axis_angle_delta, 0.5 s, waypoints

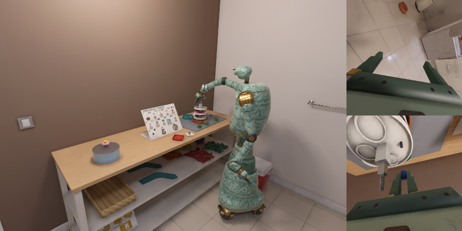R 555 -302 1116, 50 -30 -81, 50 86 -1, 15. L -77 326 588, -75 26 -60, -18 80 57, 110. Base. Camera 128 1799 1621, 31 -90 -30, -95 -32 0

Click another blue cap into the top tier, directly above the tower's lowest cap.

right position: -2.8 2.6 -2.8; rotation: 0.00 0.17 -0.99 2.9; gripper: 0.0
left position: 0.0 0.0 0.0
